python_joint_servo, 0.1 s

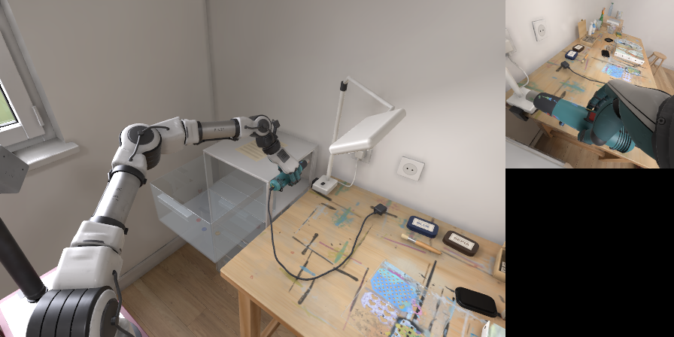R joints -43 70 -74 71 41 58 83, 1030 -53 270, 32 13 -94, 0 -99 -13, 38, tips 16 16 124, 21 69 125, 4 69 125, -12 69 122. Camera 263 -531 902, 63 54 -56, 65 -76 0
arm.servo_j([-0.755, 1.218, -1.291, 1.239, 0.712, 1.005, 1.445])
arm.gripper.move(0.038)
arm.move_thumb(0.016, 0.016, 0.124)
arm.move_index(0.021, 0.069, 0.125)
arm.move_middle(0.004, 0.069, 0.125)
arm.move_ring(-0.012, 0.069, 0.122)

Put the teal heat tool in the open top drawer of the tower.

arm.servo_j([-0.878, 1.233, -1.344, 1.313, 0.710, 1.062, 1.534])
arm.gripper.move(0.024)
arm.move_thumb(0.017, 0.057, 0.110)
arm.move_index(0.020, 0.046, 0.117)
arm.move_middle(0.004, 0.058, 0.121)
arm.move_ring(-0.012, 0.063, 0.120)
